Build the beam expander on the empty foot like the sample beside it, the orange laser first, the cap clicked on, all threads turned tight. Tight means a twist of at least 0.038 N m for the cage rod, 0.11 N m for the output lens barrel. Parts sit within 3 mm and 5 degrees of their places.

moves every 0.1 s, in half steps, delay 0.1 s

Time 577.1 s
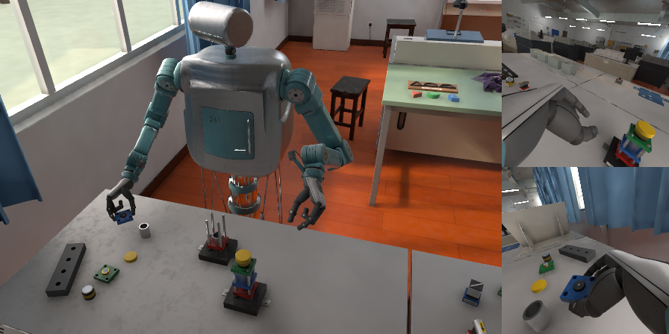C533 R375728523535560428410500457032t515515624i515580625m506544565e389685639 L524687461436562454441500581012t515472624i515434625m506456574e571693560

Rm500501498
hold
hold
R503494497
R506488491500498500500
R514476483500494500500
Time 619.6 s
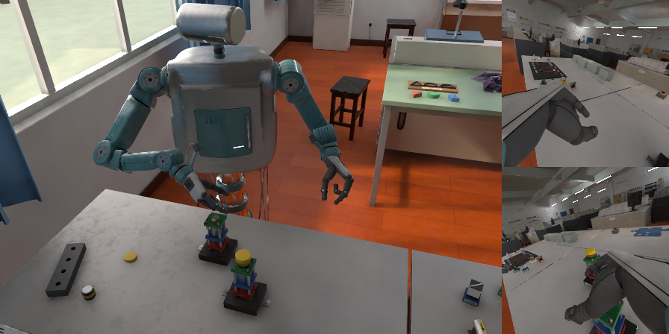C533 R471690491582557503504500400049t515503625i515590625m506544574e368680547 L552687487456562435417500556012t515472624i515434625m506456574e564693596

hold
hold
hold
hold
R493502496500500502500t500504500i500496500
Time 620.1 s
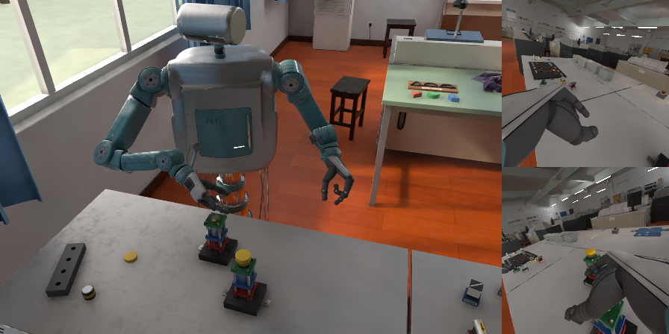C533 R471690491582557503503500400049t515503625i515590625m506544574e368680548 L552687487456562435417500556012t515472624i515434625m506456574e564693596

R483504492499500504500t500509500i500490500
R466508486500500508500t500503500i500497500
R451514479501500515500t501510500i501491500m500500498
R433518471500500518500t500502500i500498500m499500500
R420522464499500522500t500503500i500497500m500500501
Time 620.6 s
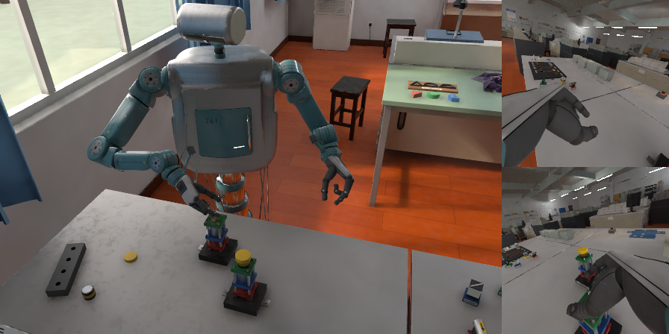C533 R461693486576565503503501400035t516512625i515580626m506544573e361674547 L552687487456562435417500556012t515472624i515434625m506456574e564693596

R413524460499500524500t500502500i500496500m500500501
R408526461499500524500t500511499i501488499m500500498
R408526461499500524500t500500499i500499500m500500499
R409524459498500526500t500499500i500504500m500500501
R411524460500502527500m500500501e476460497
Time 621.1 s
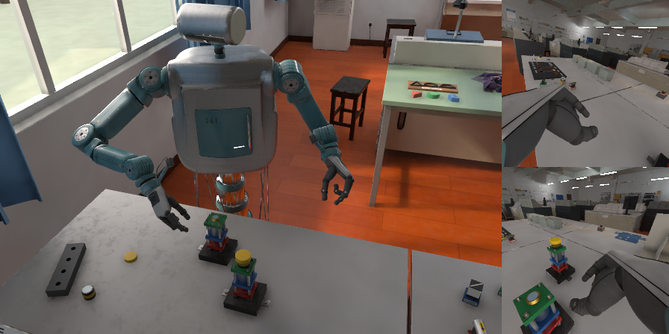C533 R439700477562579502503500400027t515517624i516575625m506544573e353665548 L552687487456562435417500556012t515472624i515434625m506456574e564693596

R411526460501502525500m500500501
R411526460499500524500
R408526461498500526500
R408526461500500527500
R410528462500500527500
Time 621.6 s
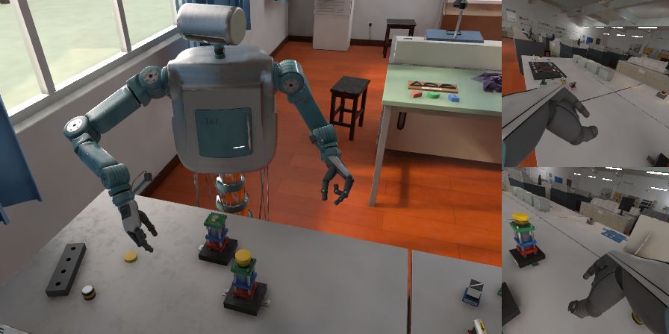C533 R411708465540592501503500400034t515513625i515580625m506544574e348656547 L552687487456562435417500556012t515472624i515434625m506456574e564693596

R411528460499500524500
R411526460499502524500
R411526460498502526500
R413528460498500526500
R413528460499500524500
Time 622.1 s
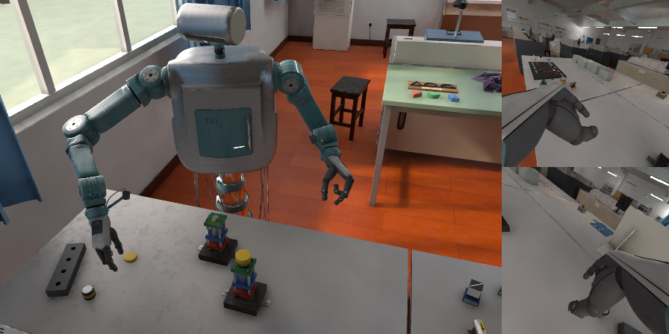C533 R387715454518598500503500400034t515513625i515580625m506544574e350655544 L552687487456562435417500556012t515472624i515434625m506456574e564693596

R416526463499502524500
R427522467499502522500
R444518475500500516500e515496479
R463512483499500512500
R478506489498500508500
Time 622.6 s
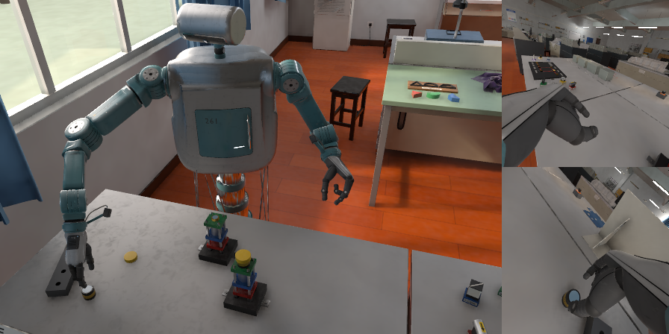C533 R369721446502600500502500400034t515513625i515580625m506544574e353654539 L552687487456562435417500556012t515472624i515434625m506456574e564693596

R489504495
hold
R498500500
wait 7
R498510502
R500520502
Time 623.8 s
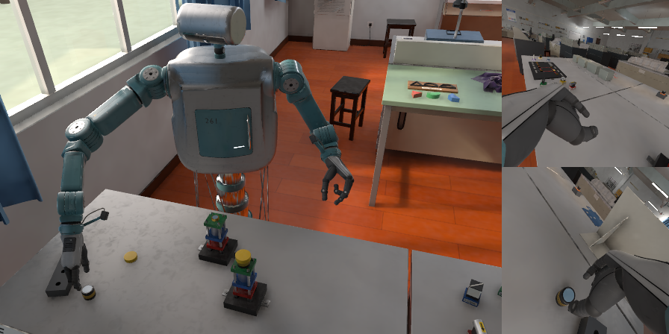C533 R367721446500600500502500400034t515513625i515580625m506544574e354655539 L552687487456562435417500556012t515472624i515434625m506456574e564693596

R502530500
R502536500
R500536500
R500528500
R500524500
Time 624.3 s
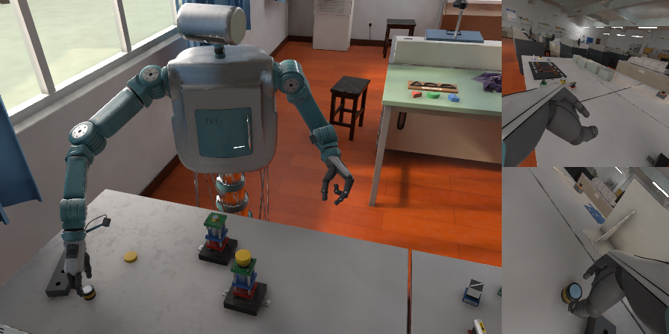C533 R367730446500600500502500400034t515513625i515580625m506544574e357659538 L552687487456562435417500556012t515472624i515434625m506456574e564693596

R500522500
R500518500
R500516500
hold
hold
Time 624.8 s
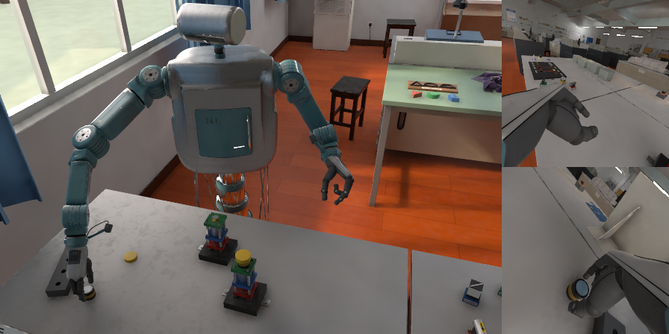C533 R367735446500600500502500400034t515513625i515580625m506544574e359661537 L552687487456562435417500556012t515472624i515434625m506456574e564693596

hold
Rt500506500i500495500
hold
Ri500495500
Rt500505500i500495500
Rt500504500i500495500
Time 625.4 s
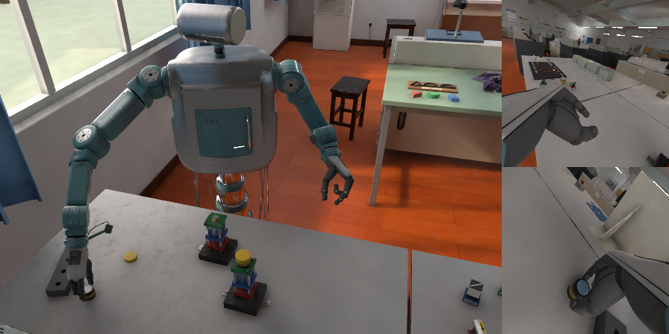C533 R367735446500600500502500400026t515519625i515575626m506544574e359661537 L552687487456562435417500556012t515472624i515434625m506456574e564693596

Rt500504500i500495500
Rt500504500i500495500
Rt500505500i500495500
Rt500505500i500499500
Rt500505499i500494499m500500499
Rt500511497i501488497m500500497
Rt501515496i502483495
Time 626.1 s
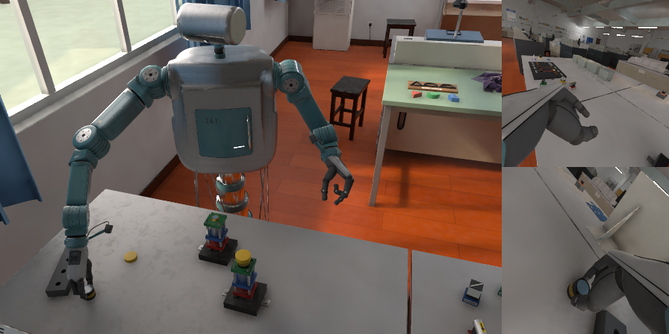C533 R367734446500600500502500400018t515524625i515570626m506544574e359661537 L552687487456562435417500556012t515472624i515434625m506456574e564693596

R500496500m500500497
R500486500t501517496i502483496m500500497
R500470500m500500497
R500458500m500500497
R500458500
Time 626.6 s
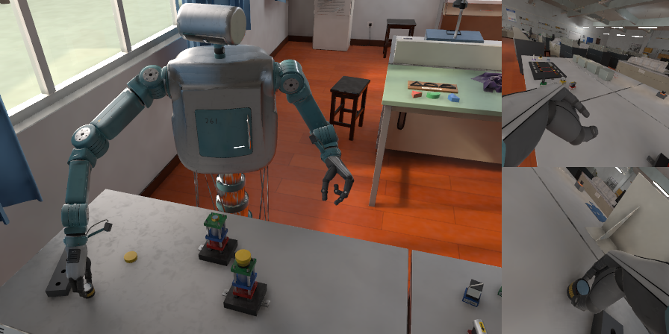C533 R367731446500600500502500400017t515524624i515568626m506544569e357658538 L552687487456562435417500556012t515472624i515434625m506456574e564693596

R500466500502500500500t502517496m500500497
R500478500
hold
R500496498m500500497
hold
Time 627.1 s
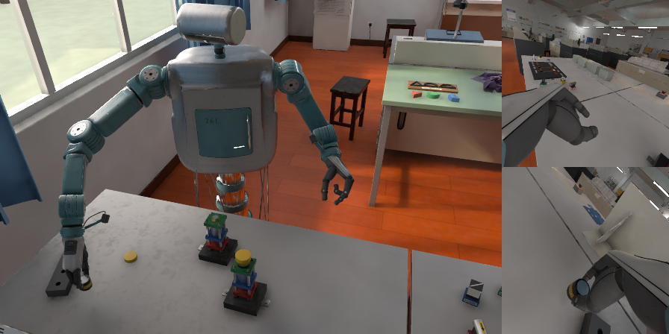C533 R367724446500600501502501400017t515524625i515568626m506544566e355656539 L552687487456562435417500556012t515472624i515434625m506456574e564693596

hold
Rm500501499
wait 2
R502496502500498500500
R505492503500496500500
R511486505500490500500
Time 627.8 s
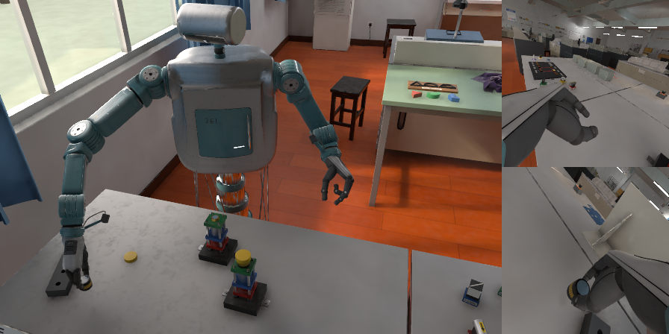C533 R368724446500600501503501400017t515524625i515568626m506545563e355656539 L552687487456562435417500556012t515472624i515434625m506456574e564693596

R519478506500484500500
R524470512500478500500
R529464515500474500500
R535458516500468500500
R539452517500464498500e487476505
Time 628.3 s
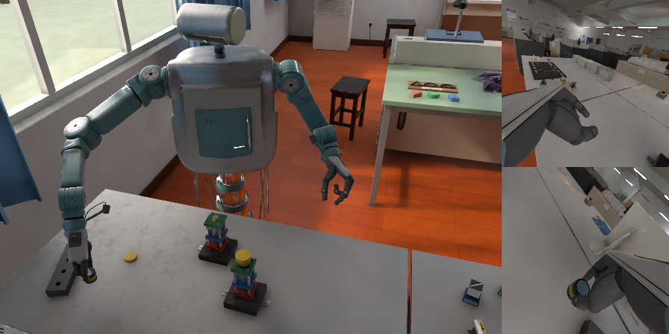C533 R373718448499600500518500402017t515524625i515568626m506545563e352654540 L552687487456562435417500556012t515472624i515434625m506456574e564693596

R541450517500464498500e487476501
R543450518500464500500
R543452518500462500500
R541454517500462498500
R541458517500464498500
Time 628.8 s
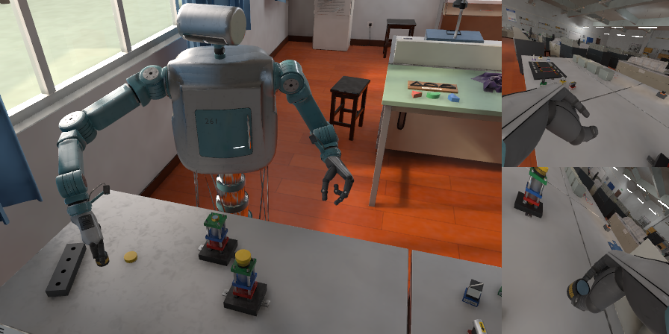C533 R385704454500600500553500415017t515524625i515568626m506545563e349648541 L552687487456562435417500556012t515472624i515434625m506456574e564693596

R541462517500464500500
R541464517500462500500
R543468518502462500500
R543474518502464500500
R541476517500464500500
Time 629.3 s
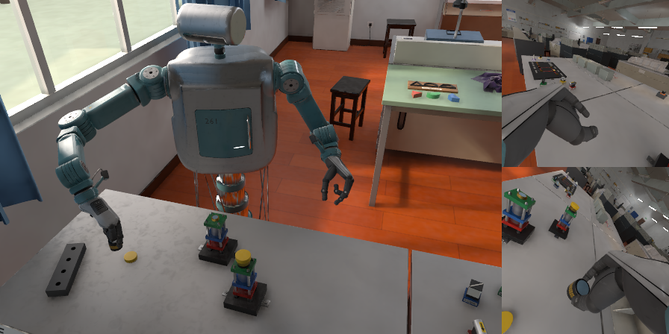C533 R396694458499600500578500438017t515524625i515568626m506545563e351646538 L552687487456562435417500556012t515472624i515434625m506456574e564693596

R541482519500464498500
R541484519500462498500
R541488517500462500500
R541492517500464500500
R541496517502464500500e524496477
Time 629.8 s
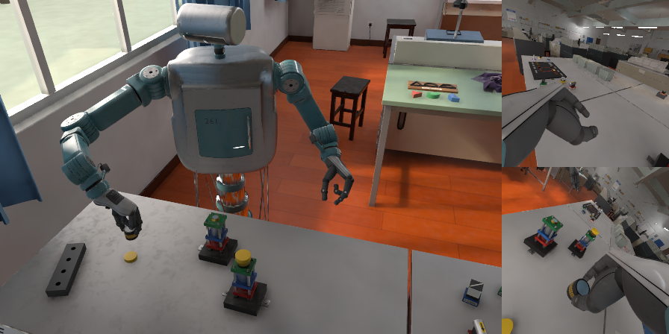C533 R407690463500600499595500468017t515524625i515568626m506545563e356647533 L552687487456562435417500556012t515472624i515434625m506456574e564693596

R541498517502464500500
R543498518500462500500
R543500518500462500500
R541500517500464500500
R541500519502464500500
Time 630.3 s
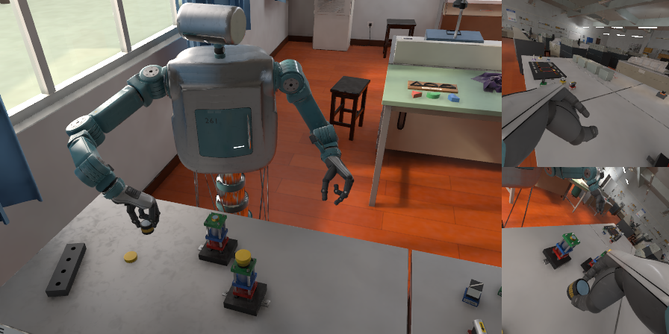C533 R418689468500600500600500501017t515524625i515568626m506545563e363647527 L552687487456562435417500556012t515472624i515434625m506456574e564693596

R541500519502464500500
R543500518500464500500
R541500517500462500500
R541500519500462500500
R541500519500464500500
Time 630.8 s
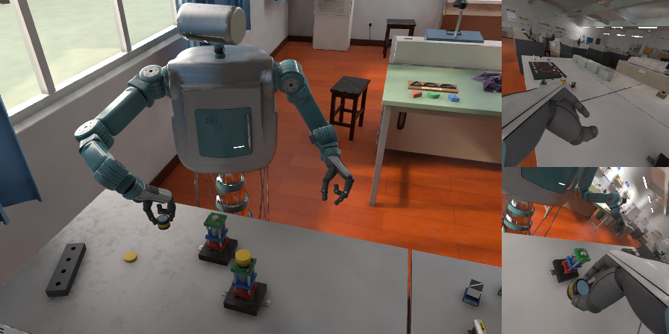C533 R429690473500600500594500535017t515524625i515568626m506545563e373648521 L552687487456562435417500556012t515472624i515434625m506456574e564693596

R543500518500464500500
R543500518500462500500
R541500517500462500500e542490479
R541500519500464500500
R541500519500464500500
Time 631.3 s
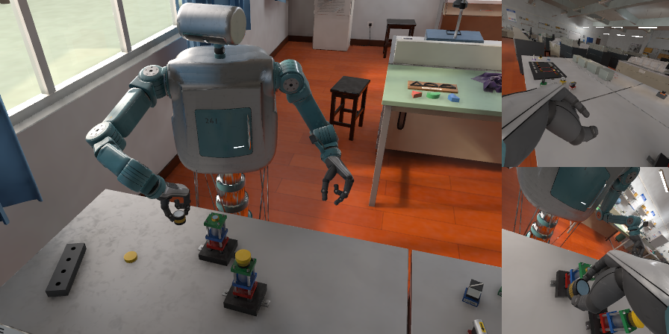C533 R440690478500600500577500564017t515524625i515568626m506545563e384646515 L552687487456562435417500556012t515472624i515434625m506456574e564693596

R543502518500464500500
R541502517500464500500
R541500519500462500500
R541500519500462500500
R543500518500464500500e556484488
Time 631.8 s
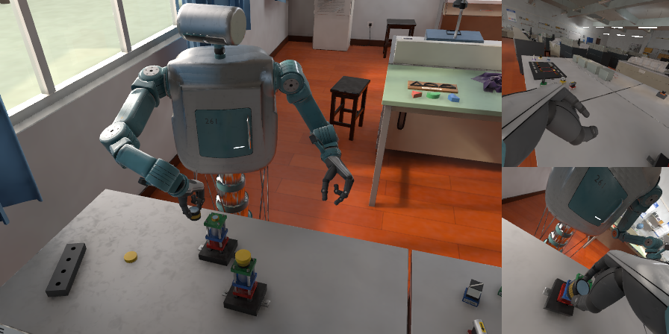C533 R451690483500600500551500586017t515524625i515568626m506545563e397646512 L552687487456562435417500556012t515472624i515434625m506456574e564693596

R541500517500464500500e554476489
R537500517500466502500e549474492
R533502516500470500500e544478494
R528506512500476500500e537488498
R520512511500482500500e529498500
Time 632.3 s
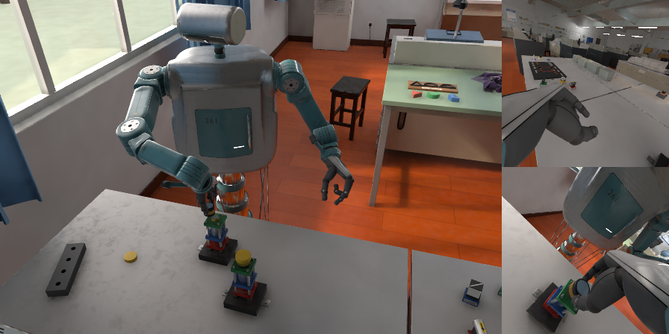C533 R461690487500600500523500597017t515524625i515568626m506545563e410640510 L552687487456562435417500556012t515472624i515434625m506456574e564693596

R511516507500488500500
R506516501
R502510500
R500504500
hold
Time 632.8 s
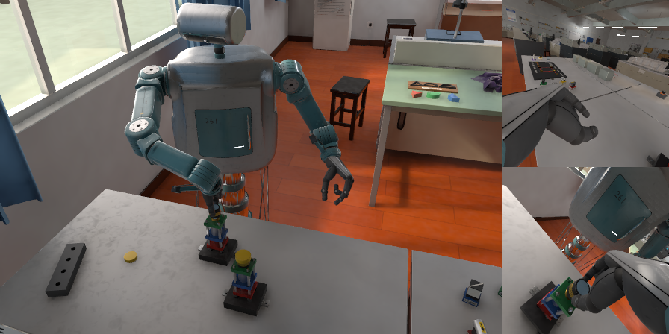C533 R463694488500600500515500599017t515524625i515568626m506545563e413641510 L552687487456562435417500556012t515472624i515434625m506456574e564693596

hold
hold
R500504500
R498510500
R498514500
R498512500
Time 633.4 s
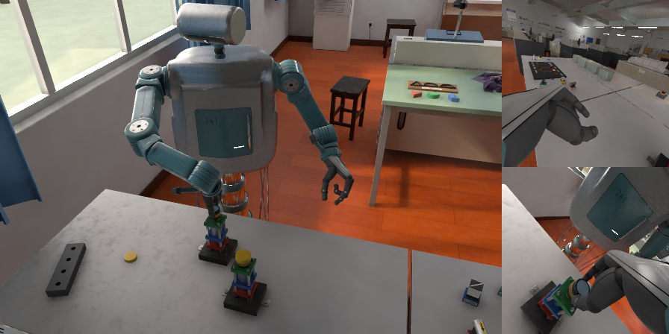C533 R463696488500600500516500599017t515524625i515568626m506545563e413642511 L552687487456562435417500556012t515472624i515434625m506456574e564693596

R500510500
R500508500
R500506500
hold
hold
R500502500
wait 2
R500502500500538500500
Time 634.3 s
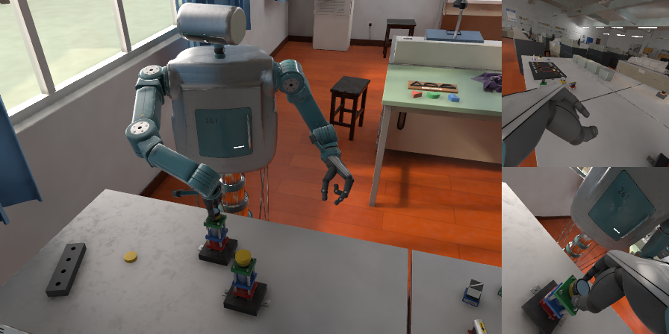C533 R463697488500600500516500599017t515524625i515568626m506545563e413643511 L552687487456562435417500556012t515472624i515434625m506456574e564693596

R500504500500576500500
R498502500500594500500e399518510
R498502498500598500500
R500502498500598500500
R498502500500598498500
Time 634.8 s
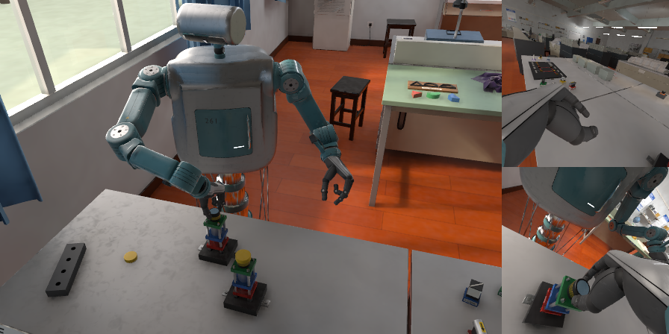C533 R463697488499600500575501566017t515524625i515568626m506545563e390647514 L552687487456561435417500556012t515472624i515434625m506456574e564693596

R498502500500598498500e416502528
R498502500500598498500
R498502500500596498500
R498504500500596498500t503517496e460510524
R498504500500596500500
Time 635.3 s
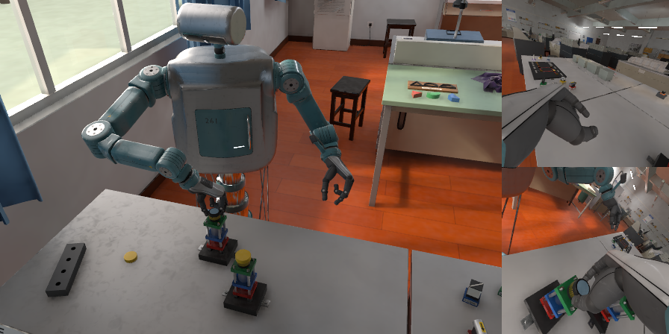C533 R462697488499600500599501485017t515524625i515568626m506545563e373648520 L552687487456561435417500556012t515472624i515434625m506456574e564693596

R498502502500598500500
R498502502500598498500
R500502500500598498500
R500502500500598500500
R500502500500598500500
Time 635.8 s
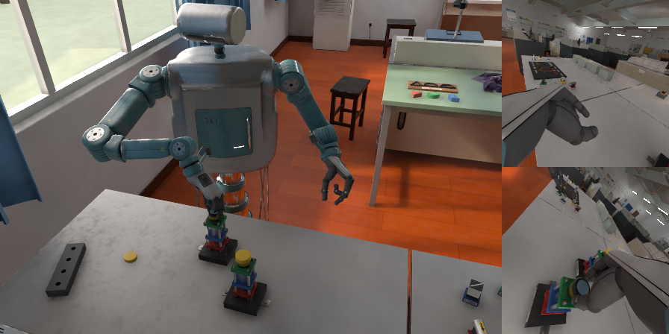C533 R462697488500600501552500414017t515524625i515568626m506545563e379655521 L552687487456562435417500556012t515472624i515434625m506456574e564693596

R500502500500598500500e578522481
R500502502500596502500
R500502502500594502500e587516487
R502502502500588500500e579486479
R500502500500560502500e550466476
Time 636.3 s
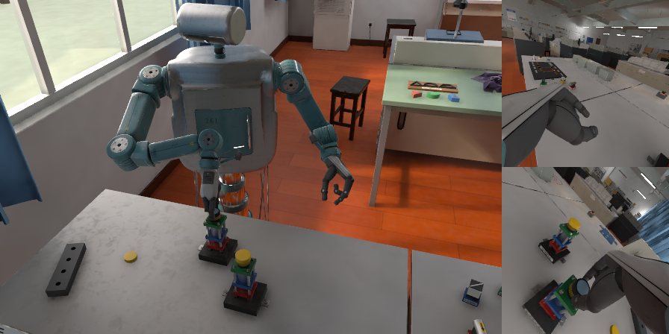C533 R462697488501600500469501405017t516525625i515568626m506545563e399658516 L552687487456562435417500556012t515472624i515434625m506456574e564693596

R500502500500526502500
hold
hold
Rt502514496i502486496
Rt501506499i501494499e498492498
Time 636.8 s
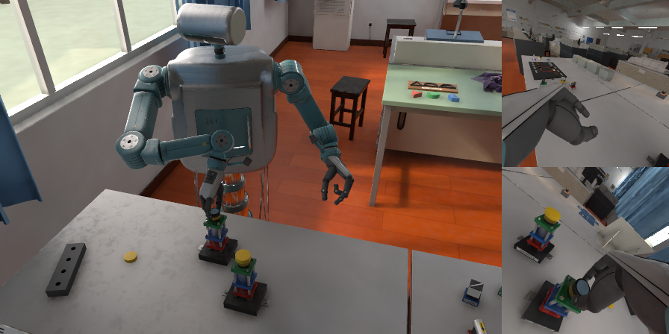C533 R462697488500600500452500412017t516524625i515568626m506545563e402655515 L552687487456562435417500556012t515472624i515434625m506456574e564693596

Rt500499500i500501500
Rt500499500i500501500
Rt500498500i500502500
Rt500498500i500502500
Rt500496500i500505500m500500501
Rt500493500i500507500m500499505
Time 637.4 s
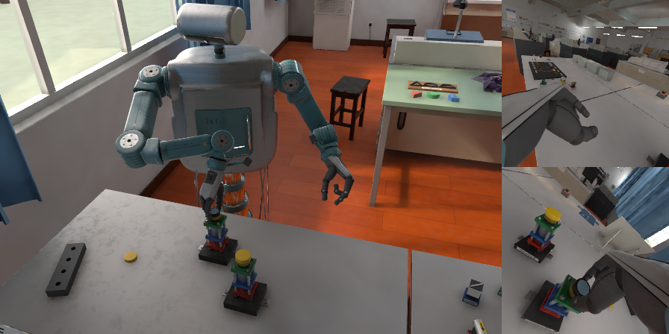C533 R462698488500600500452500412022t515521625i515571626m506545563e402654514 L552687487456562435417500556012t515472624i515434625m506456574e564693596

Rt500495500m500500506
Ri500503500m500500506
Rm500500506
Rm500499505
hold
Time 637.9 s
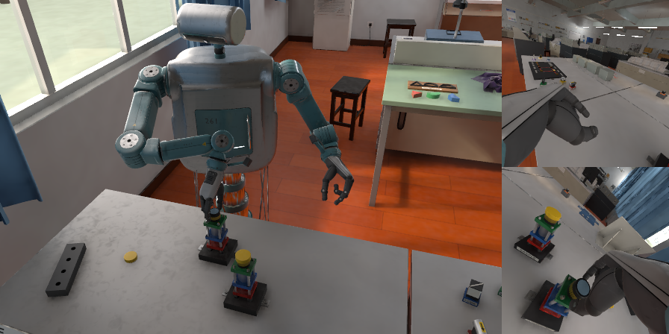C533 R462698488500600500452500412030t515516625i515578626m506544570e402654514 L552687487456562435417500556012t515472624i515434625m506456574e564693596

Rm500500502e499488496
R500500500500498500500e495480493
R500498498500464500500e468454489
R500500500500420500500
R498500500500396500500
